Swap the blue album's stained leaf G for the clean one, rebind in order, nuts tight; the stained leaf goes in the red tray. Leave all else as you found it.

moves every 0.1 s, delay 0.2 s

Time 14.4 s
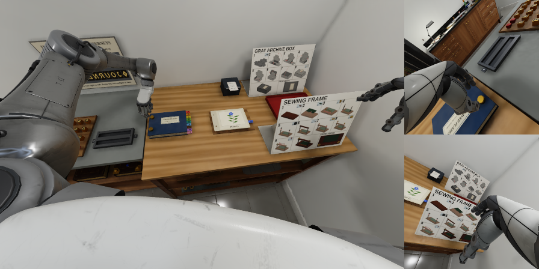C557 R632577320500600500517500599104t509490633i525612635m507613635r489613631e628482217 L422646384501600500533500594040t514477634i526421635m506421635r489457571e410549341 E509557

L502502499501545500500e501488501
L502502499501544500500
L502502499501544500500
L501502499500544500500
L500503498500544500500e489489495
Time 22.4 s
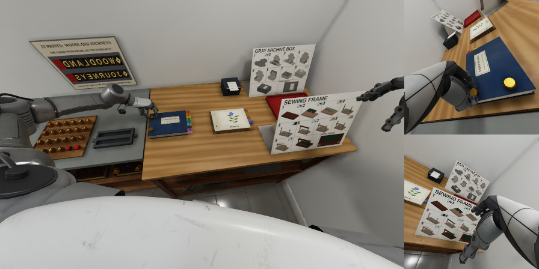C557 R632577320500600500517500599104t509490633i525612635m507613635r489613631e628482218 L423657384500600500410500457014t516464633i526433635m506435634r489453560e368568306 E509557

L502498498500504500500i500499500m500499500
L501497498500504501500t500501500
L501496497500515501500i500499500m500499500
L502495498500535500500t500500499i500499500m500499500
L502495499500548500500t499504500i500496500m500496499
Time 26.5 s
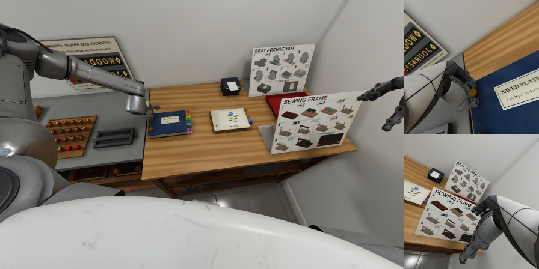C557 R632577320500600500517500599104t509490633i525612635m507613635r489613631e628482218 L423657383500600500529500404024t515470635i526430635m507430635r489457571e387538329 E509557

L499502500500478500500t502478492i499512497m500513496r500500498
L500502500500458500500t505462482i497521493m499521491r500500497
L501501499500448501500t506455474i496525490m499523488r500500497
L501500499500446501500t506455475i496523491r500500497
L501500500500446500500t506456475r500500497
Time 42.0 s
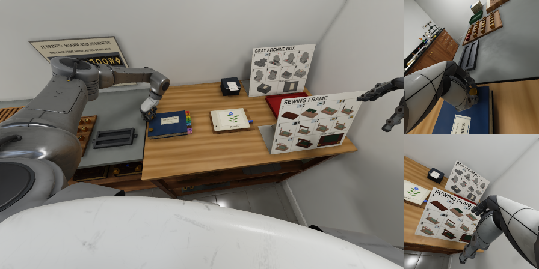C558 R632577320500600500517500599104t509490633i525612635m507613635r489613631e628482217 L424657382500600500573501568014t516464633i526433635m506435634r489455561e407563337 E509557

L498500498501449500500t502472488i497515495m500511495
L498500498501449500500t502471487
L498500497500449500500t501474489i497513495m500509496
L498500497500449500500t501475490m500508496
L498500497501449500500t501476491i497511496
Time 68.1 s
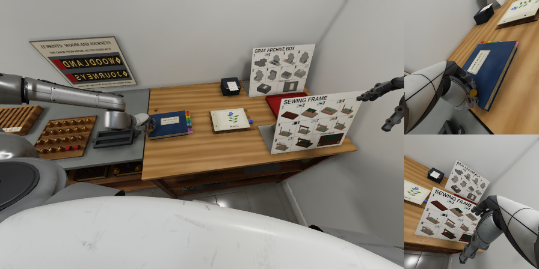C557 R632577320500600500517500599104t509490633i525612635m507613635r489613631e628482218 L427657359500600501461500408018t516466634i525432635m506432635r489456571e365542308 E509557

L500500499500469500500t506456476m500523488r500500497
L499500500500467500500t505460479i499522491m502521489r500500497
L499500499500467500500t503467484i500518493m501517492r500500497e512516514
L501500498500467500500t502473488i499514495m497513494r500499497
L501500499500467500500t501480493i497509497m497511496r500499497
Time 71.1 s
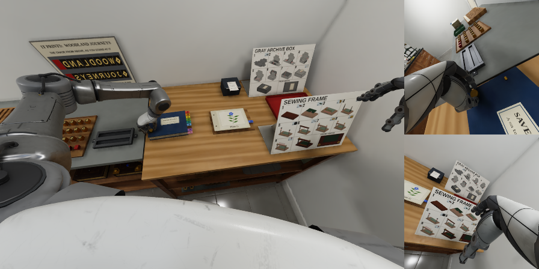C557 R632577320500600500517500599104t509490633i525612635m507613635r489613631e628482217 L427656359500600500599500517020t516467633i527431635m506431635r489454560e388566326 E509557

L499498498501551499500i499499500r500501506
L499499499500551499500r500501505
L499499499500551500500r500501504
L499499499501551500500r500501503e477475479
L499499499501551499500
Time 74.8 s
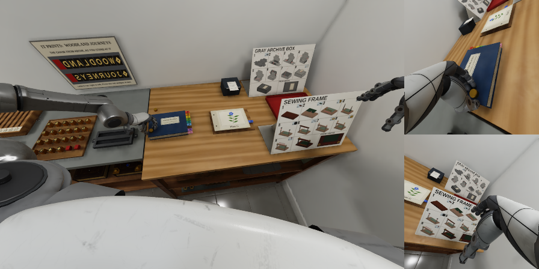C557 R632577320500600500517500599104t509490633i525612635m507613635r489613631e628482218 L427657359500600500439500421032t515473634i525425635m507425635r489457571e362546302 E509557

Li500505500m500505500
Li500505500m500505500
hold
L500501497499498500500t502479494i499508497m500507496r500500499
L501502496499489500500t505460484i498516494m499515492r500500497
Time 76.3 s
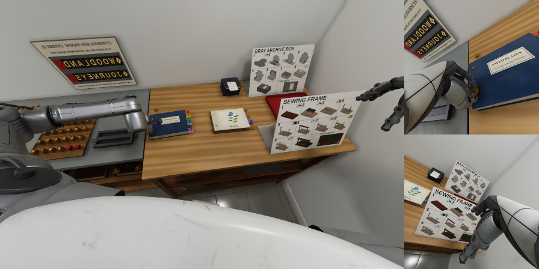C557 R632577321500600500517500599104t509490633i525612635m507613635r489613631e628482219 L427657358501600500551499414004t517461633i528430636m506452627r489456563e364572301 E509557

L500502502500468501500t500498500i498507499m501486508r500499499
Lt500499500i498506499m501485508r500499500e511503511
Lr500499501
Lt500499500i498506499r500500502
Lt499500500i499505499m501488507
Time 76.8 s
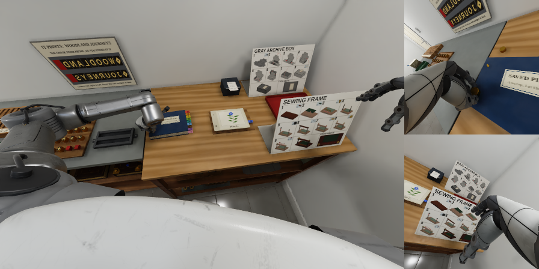C557 R632577320500600500517500599104t509490633i525612635m507613635r489613631e628482218 L427657358500600500588500452007t516463633i527429637m506450627r489454561e375582310 E509557

L499501500500501500500i499502500m500495503r500501500
L499500500500502500500i500500499m500500499r500500499e499493503
L499499500500503500500i500499500m500499500e499489505
L499499500500505500500t500501500e498489504
L498498500500522500500t500501500i500499500m500498501
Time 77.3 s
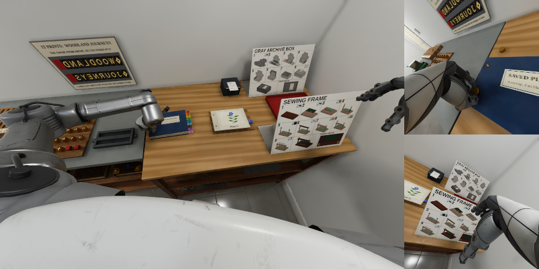C557 R632577320500600500517500599104t509490633i525612635m507613635r489613631e628482218 L428657358500600500587500450009t516464634i527428636m506450626r489454561e375579311 E509557

L497497501500543500500t500503500i500497500m500496501
L497497500500554499500t499506500i500495499m500488504r500501502
L498498498500558499500t499509500i499495499m501480506r500502505e470465471
L498501498500559499500t499506500i499499499m501478507r500502507
L498504499500556499500m501476508r500501506
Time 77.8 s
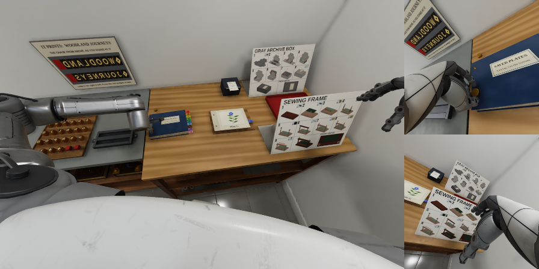C557 R632577320500600500517500599104t509490633i525612635m507613635r489613631e628482218 L427656359500600500540500408018t515469634i527424636m506445627r489455562e367568306 E509557

L498503500501538499500i499502500m501475509r500500505
L499503501501516499500m502474510r500500503
Lm502474510
Lm502473510r500500501
Lm501471510
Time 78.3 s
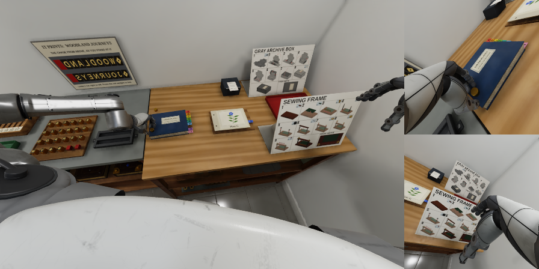C557 R632577321500600500517500599104t509490633i525612635m507613635r489613631e628482219 L427656359499600501474501404028t515473634i525424636m507433629r489456571e359554299 E509557

Lm501470510
Lm501470509
Lm500470508
Lm500469508
Le504499507
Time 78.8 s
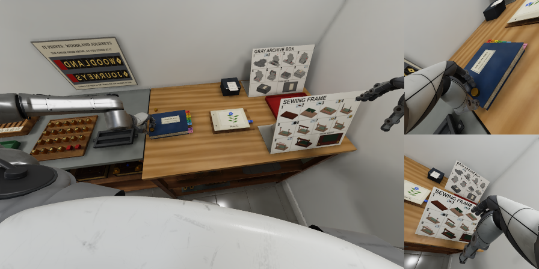C557 R632577321500600500517500599104t509490633i525612635m507613635r489613631e628483220 L427655360500600502474501403030t515473634i525425636m507430632r489456571e359554299 E509557

Lm500468508e509491515
Lm500468507e510488517
L499509501498500500500m500467507e511488518
Lm500467507e512489518
Lm500467507e512490517
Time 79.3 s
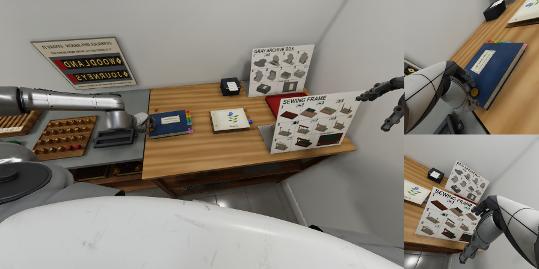C557 R632577321500600500517500599104t509490633i525612635m507613635r489613631e628482220 L427655360500600502474502403030t515473634i525425636m507430632r489456571e361549303 E509557

L498509502m500466507
Le506499507
Lm500466506
hold
Lm500466506
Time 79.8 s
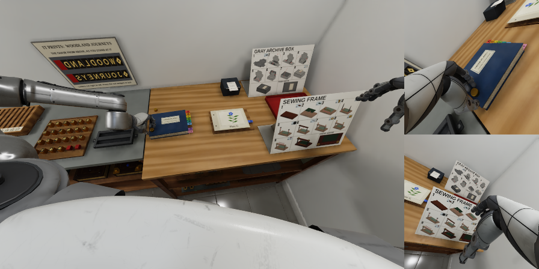C557 R632577321500600500517500599104t509490633i525612635m507613635r489613631e628482220 L427655359500600501474501403031t515473634i525425636m507429633r489456571e364543308 E509557

Lt500501500i500501500m500472506
L499512504t500497501i500504500m500493505
L499517506498501500500t501494501i500505500m500501504
L499518505497501500500t501491501i500505500m500504505
Lt501495500i500505500m501495506
Lt500498499i500505500m501493508
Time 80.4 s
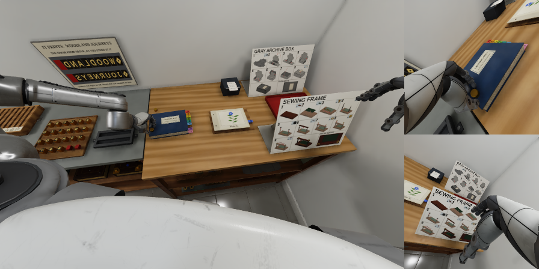C557 R632577321500600500517500599104t509490633i525612635m507613635r489613631e628482220 L427656361500600502473502404024t515471634i525428636m506435629r489456571e365544309 E509557

hold
hold
L496513495498499500500
L497513495498484500500
L497513495498464500500e507526508
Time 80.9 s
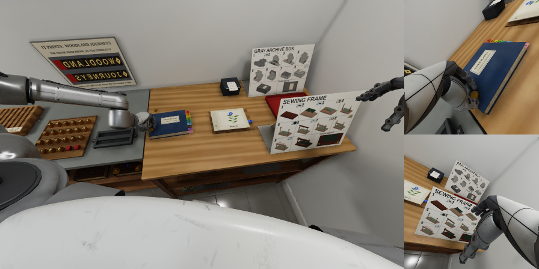C557 R632577320500600500517500599104t509490633i525612635m507613635r489613631e628482219 L427657362500600500473500404018t515471635i525434636m506439627r489456571e366544309 E509557

L497513495499452500500e514531516
L498513494499449500500
L499513495499448500500
L500513495498448499500
L501513495498448499500
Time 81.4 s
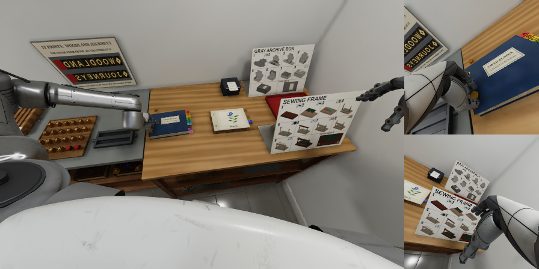C557 R632577320500600500517500599104t509490633i525612635m507613635r489613631e628482219 L427657362499600500535501406018t515472635i525434636m506440627r489456571e370553314 E509557

L501513496499448500500m500489509
L502513497499449500500t502483496i499507498m500493507r500500499
L502513497499449500500t504464487i498516494m500501504r500500497
L502513498500448500500t507450474i496524489m500509500e523521511
L501513499500449500500t507451473i496523489m500511499r500500497e522511512
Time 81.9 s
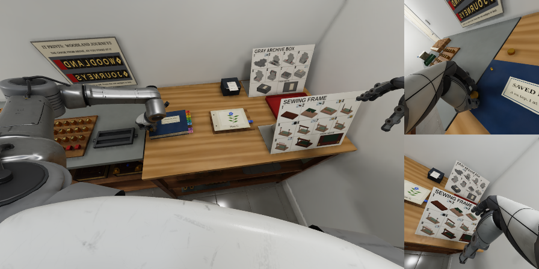C557 R632577320500600500517500599104t509490633i525612635m507613635r489613631e628482219 L427657361499600499597500475017t515471634i525436635m506439627r489456571e383567324 E509557

L499513500500464500500t507453474i494523489m500509500r500500497e515505509
L496511497499484500500t505462479i493521490m500502503r500500497e506503503
Lt503470485i495519492m500498506r500500497
Lt500485494i496509497m500494509r500499497
Lt500491497i496505499m501490510r500499497
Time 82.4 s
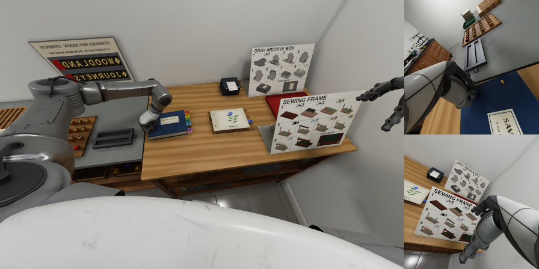C558 R632578320499600500517501599104t509490633i525612635m507613635r489613631e627482217 L427658362500600499590501544000t519448627i526446632m506452622r489456566e390571327 E509557

L498508491500501500500t499495499i499504499m501487510r500500499
L498507493501502500500t497509503i500495500m501479511r500501504
L497507494501503501500t496522505i500486501m501473512r500501506
L497507494500504501500t495525505i501484501m501471512r500501506
L495505491500518500500t496525504i500487501m501470512r500500505
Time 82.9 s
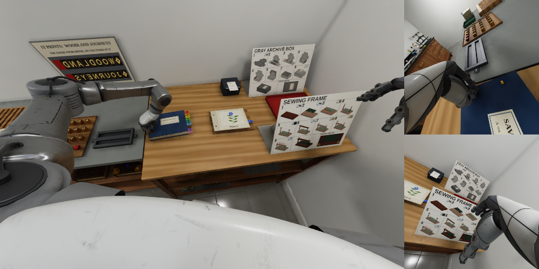C557 R632577320500600500517500599104t509490633i525612635m507613635r489613631e627482217 L428657361501600500590500543000t519449629i526441635m506453623r489456564e390570327 E509557

L493503487500538500500t498510502i500491501m502464514
L494502488500550500500t500502500i499497500m502462513
L496503492500553500500m502462512
L496504495500554500500t500498500i500501500m501464511
L495505496500553500500m501466510
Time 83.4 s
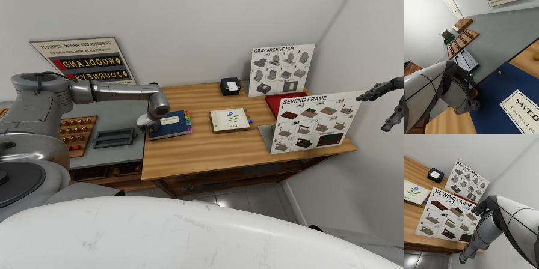C557 R632577320500600500517500599104t509490633i525612635m507613635r489613631e627482218 L427656358500600500600500496030t514476634i526423636m506436628r489457571e385564326 E509557

L496505498500553500500m500486503
L498500499500554500500i500501500m499516498
L499500497500553499500t501489498i500505499m499501498r500500499
L500500497500553499500t503470490i499515496m499504496r500500497
L502501498500554499500t505456480i497524492m501511495e485475482
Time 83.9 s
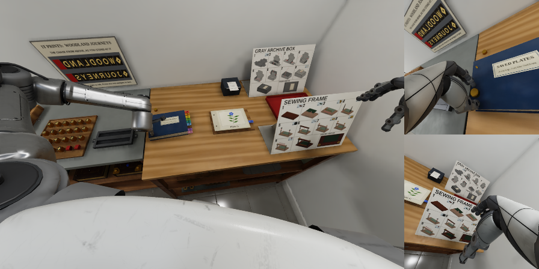C557 R632577320500600500517500599104t509490633i525612635m507613635r489613631e628482218 L427657357499600500551500414042t515474634i525425636m507407638r489457572e375552318 E509557

L503502499500555499500t505462481i497526491m502510496r500500497e489480486
L502503498499551499500t501481492i498520494m502503499r500500497e493487490
L501504497499545499500t494532511i501490503m501503503r500500503e504486504
L502505496500538498500i501488502m501505502
L501505496500522499500i501486502
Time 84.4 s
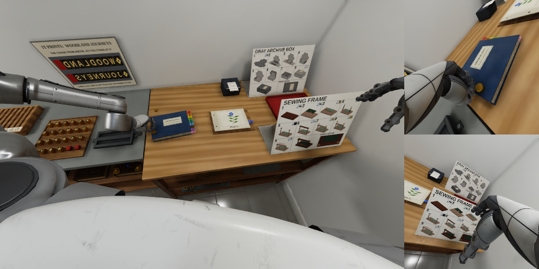C557 R632577320500600500517500599104t509490633i525612635m507613635r489613631e629482218 L426658357499600499458499409000t521441624i525435633m506420633r489456567e366541308 E509557

Li502486503m501502502
Li502487502
Li503487503
L501505496i503488502
hold
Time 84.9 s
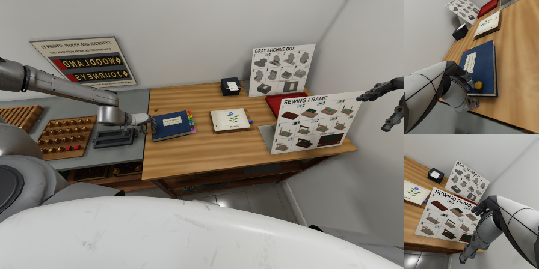C557 R632577320500600500517500599104t509490633i525612635m507613635r489613631e628482218 L426658358500600501429501430031t515473635i524428635m507425635r489457571e371534314 E509557

Li503490501m500501501
hold
L502504497i503492501m500500501
L502499499
L504493501498500501500i502496501m500498501
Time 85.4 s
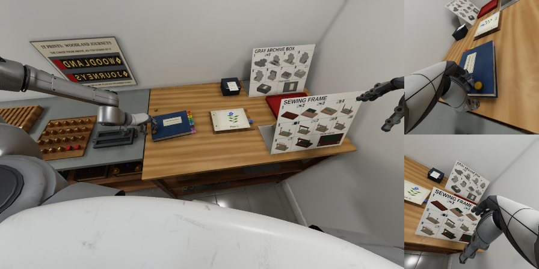C557 R632577320500600500517500599104t509490633i525612635m507613635r489613631e628482218 L426657358501600501429501430033t515474635i526422635m507426635r489457571e371534314 E509557

L506490501i499502500
L508491497499500501500i498507499m500499499
L511495493i498507499
L512499491i499505499
L507505493
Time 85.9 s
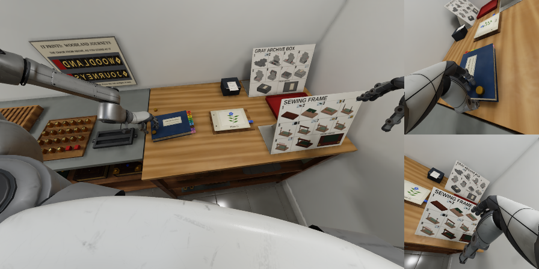C557 R632577320500600500517500599104t509490633i525612635m507613635r489613631e628482218 L428654357500600499429499430035t515474635i527420636m507425636r489457571e374530315 E509557

L503508495
L501509498
L500508499
L500505499
L499503498
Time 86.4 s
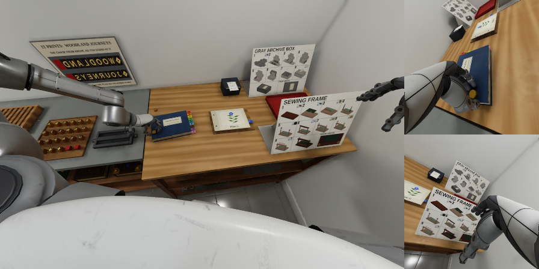C557 R632577320500600500517500599104t509490633i525612635m507613635r489613631e628482218 L432657355500600499429499430033t515474635i526425635m507425635r489457571e372535315 E509557

hold
Li500499501m500498501
hold
Li499499501
L499502498t500502499i499497501m500496501
L499498499t499503499i499494501m500494501
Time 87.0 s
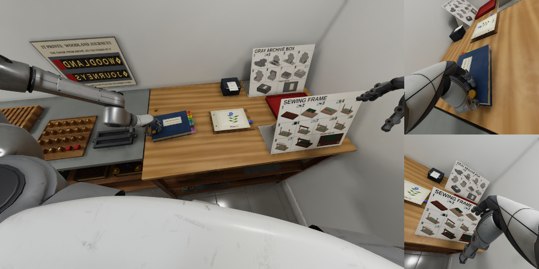C557 R632577320500600500517500599104t509490633i525612635m507613635r489613631e628482218 L432657355500600499429500430032t515474635i526426635m507426635r489457571e372536315 E509557

L499492499i500494501m501493501
L499488499m500497500
L500486498i501500499m500501499
L500486498
L500488499m500502500
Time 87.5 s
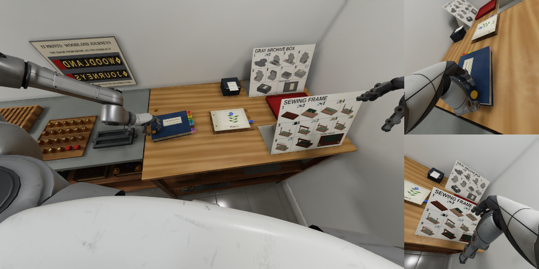C557 R632577320500600500517500599104t509490633i525612635m507613635r489613631e628482218 L432654355500600499429499430041t514477634i525420636m507419636r489457571e372532315 E509557

L500493499i500501500
hold
hold
hold
hold
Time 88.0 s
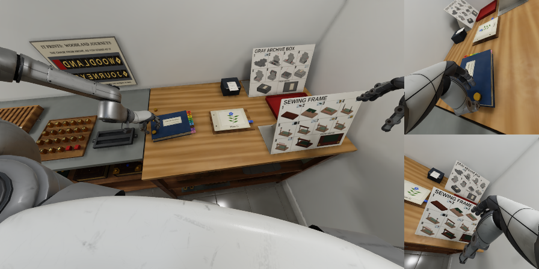C557 R632577320500600500517500599104t509490633i525612635m507613635r489613631e628482218 L432650355500600499429499430039t514477634i526421635m507421635r489457571e373527315 E509557

L499499499
L498499500 B500498500
L496499500 B499496500
L496500500 B499495500
L495499500 B499494500
L493499501 B499493500
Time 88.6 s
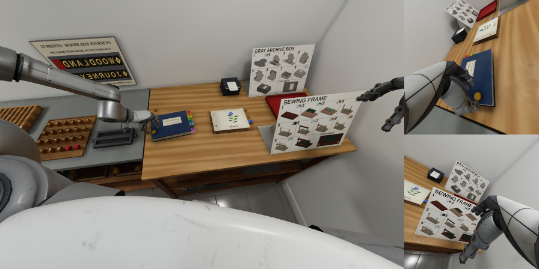C557 R632577320500600500517500599104t509490633i525612635m507613635r489613631e628482218 L431650355500600499429499430039t514477634i526422635m507421635r489457571e374527314 E509557

L492499502 B499491500
L491500502 B499490500
L490500502 B498489500
L489499502 B498488500
L488498503 B498487500
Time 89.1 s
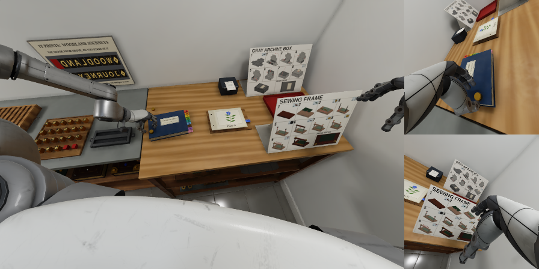C557 R632577320500600500517500599104t509490633i525612635m507613635r489613631e628482218 L427650357500600499429499430039t514477634i526422635m507421635r489457571e374525315 E509557

L487499503 B498487500
L487500503 B498486500
L486499504 B498485500
L485500504 B497484500
L485500504 B497484500
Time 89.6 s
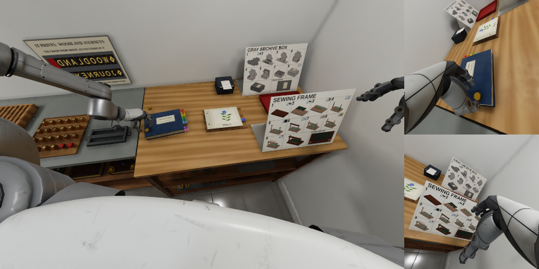C557 R632577320500600500517500599104t509490633i525612635m507613635r489613631e629482218 L420650359500600499429499430039t514477634i526422635m507421635r489457571e376523315 E509557

L485499504 B498484500
L484498504 B498484500
L484499505 B497483500
L484500504 B497483500
L485499503 B497484500
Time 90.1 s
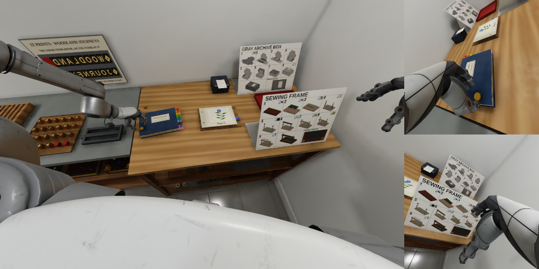C557 R632577320500600500517500599104t509490633i525612635m507613635r489613631e628482218 L412650362500600499429499430039t514477634i526422635m507421635r489457571e376522316 E509557

L485499504 B498484500
L485499504 B498484500
L484500504 B498484500
L485500504 B497485500
L487499503 B498485500
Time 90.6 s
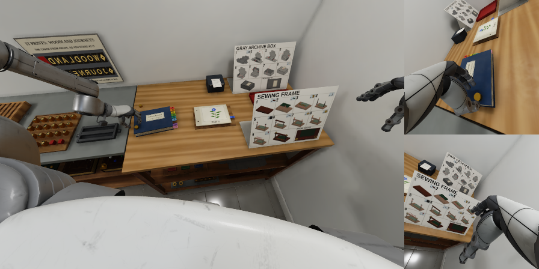C557 R632577320500600500517500599104t509490633i525612635m507613635r489613631e629482218 L403650365500600499429499430039t514477634i526422635m507421635r489457571e377522316 E509557

L487499503 B498486500
L488499503 B498487500
L488500503 B498488500
L489500502 B498489500
L490499502 B498491500
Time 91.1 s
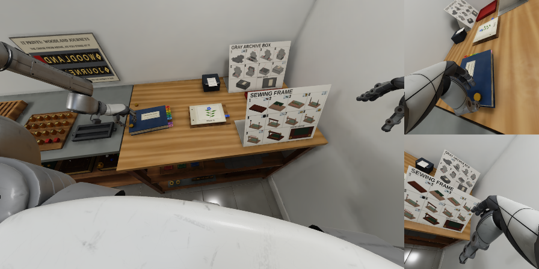C557 R632577320500600500517500599104t509490633i525612635m507613635r489613631e628482218 L396650367500600499429499430039t514477634i526422635m507421635r489457571e376522316 E509557

L492499501 B499492500
L493499501 B499492500
L494499502 B499493500
L496499501 B499495500
L496499500 B500497500
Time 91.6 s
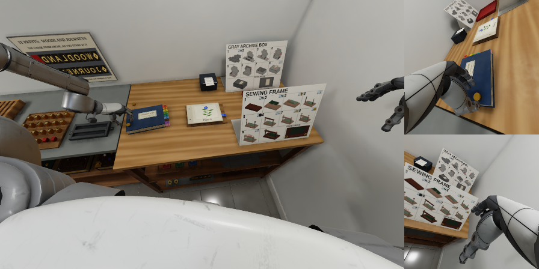C557 R632577320500600500517500599104t509490633i525612635m507613635r489613631e628482218 L391650368500600499429499430039t514477634i526422635m507421635r489457571e376523316 E509557

B500498500
L498500499
hold
hold
hold
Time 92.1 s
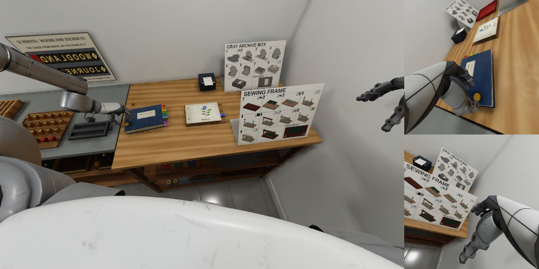C557 R632577320500600500517500599104t509490633i525612635m507613635r489613631e628482218 L390650369500600499429499430039t514477634i526422635m507421635r489457571e376524316 E509557

hold
L500499499500489500500
L500499499500478500500
L500499499501474500500
L501499499501474500500
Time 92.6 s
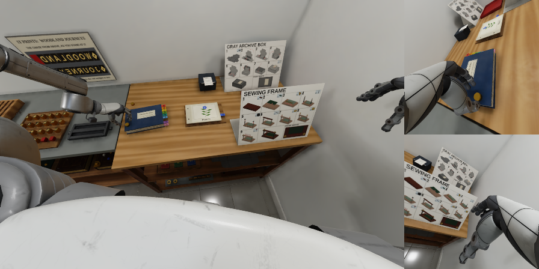C557 R632577320500600500517500599104t509490633i525612635m507613635r489613631e628482217 L390650369500600499437499422039t514477634i526422635m507421635r489457571e375523315 E509557

L500500499501473500500
L501500499501474500500
L500500498500474500500e478522474
L499498499500474500500
L499498500501474500500
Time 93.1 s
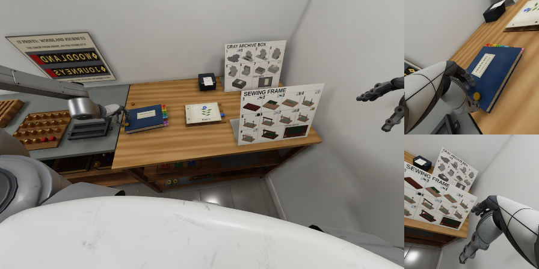C557 R632577320500600500517500599104t509490633i525612635m507613635r489613631e628482218 L390651369500600499482499402039t514477634i526422635m507421635r489457571e365527304 E509557

L500498500502474500500
L501499500501474501500
L502499500501476501500
L501500500501485501500
L501500500500495500500
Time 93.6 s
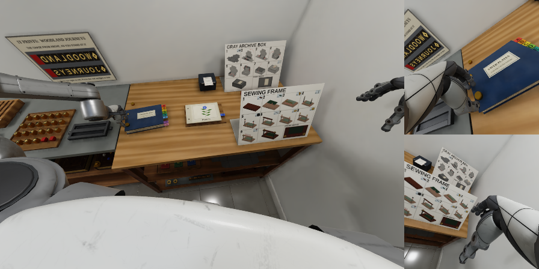C557 R632577320500600500517500599104t509490633i525612635m507613635r489613631e628482218 L390651369500600500531500405039t514477634i526422635m507421635r489457571e360535299 E509557

hold
hold
hold
hold
L501507498t500498501i500503500m500503500
L501514498t500496500i500502500m500503499
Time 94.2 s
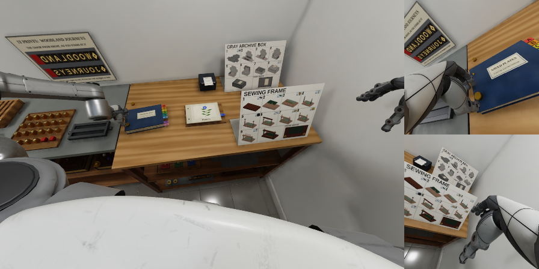C557 R632577320500600500517500599104t509490633i525612635m507613635r489613631e628482218 L390651369500600500539500408039t514477634i526422635m507421635r489457571e361536300 E509557

L500514499t502479495i499510498m500511497r500500498
L500509499t500499500i500501500m500501500r499500500
L500504498t500490498i499505499m500505499r500500499
Lt498510502i501496501m500496501r500500501
Lt499506501m500497501
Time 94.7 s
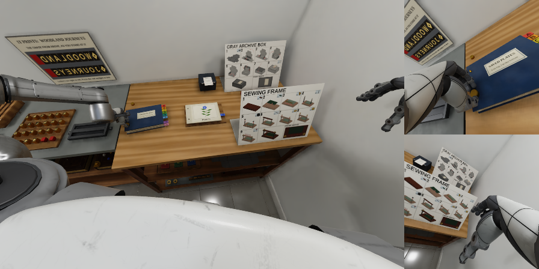C557 R632577320500600500517500599104t509490633i525612635m507613635r489613631e628482218 L390656369500600500539500408019t516464632i525429634m507429634r489457570e362540302 E509557

hold
hold
hold
L500502500500500501500t500497500i500503500m500504500
L500503500t501495500i500507500m500507500
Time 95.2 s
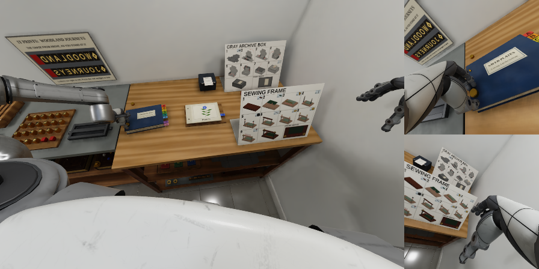C557 R632577320500600500517500599104t509490633i525612635m507613635r489613631e628482218 L390657369500600500539500408032t515473634i526425635m507425635r489457571e362540302 E509557

L500502500i500510500m500505500
Lt501496500i500505500m500505500
Lt500497500i499506500m500505500
L501501498500500500500t500497501m500504500
Lt500501500i499502499m500501499
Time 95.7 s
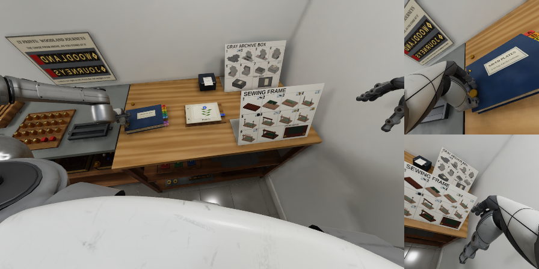C557 R632577320500600500517500599104t509490633i525612635m507613635r489613631e628482218 L389657370499600500539501408021t515468634i526431636m507432636r489457571e362541303 E509557

L500502497500497500500t501483495i498509497m499509496r500500499e504500506
L500502498500486500500t503473489i498514495m499515493r500500497e507504511
L501501498500474500500t504465484i497519493m499518491
L501501498500469500500t505460480i496521491m499521489r500500497
L501501499500467500500t505461480i496522491m499522489r500500497
